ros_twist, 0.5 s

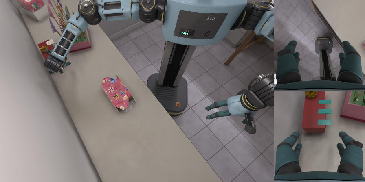R 248 -760 927, -46 -46 -76, -68 73 -3, 101, tips 19 -59 131, 19 58 131, -19 59 131, -19 -59 131. L 509 114 1120, 0 0 -100, 0 -100 0, 112, tips 19 66 131, 19 -66 131, -19 -66 131, -19 66 131. Base. Camera 718 -192 1680, -43 -8 -90, -14 99 -2

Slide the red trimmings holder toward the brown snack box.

right_twist: {linear: {x: -0.023, y: -0.051, z: -0.064}, angular: {x: 0.00, y: 0.00, z: 0.00}}
right_gripper: {position: 0.101}
right_thumb: {thumb_x: 0.000, thumb_y: 0.000, thumb_z: 0.000}
right_index: {index_x: 0.000, index_y: 0.000, index_z: 0.000}
right_middle: {middle_x: 0.000, middle_y: 0.000, middle_z: 0.000}
right_ring: {ring_x: 0.000, ring_y: 0.000, ring_z: 0.000}
left_twist: {linear: {x: 0.000, y: 0.000, z: 0.000}, angular: {x: 0.00, y: 0.00, z: 0.00}}
left_gripper: {position: 0.112}
left_thumb: {thumb_x: 0.000, thumb_y: 0.000, thumb_z: 0.000}
left_index: {index_x: 0.000, index_y: 0.000, index_z: 0.000}
left_middle: {middle_x: 0.000, middle_y: 0.000, middle_z: 0.000}
left_ring: {ring_x: 0.000, ring_y: 0.000, ring_z: 0.000}
cmd_vel: {linear: {x: 0.000, y: 0.000}, angular: {z: 0.000}}
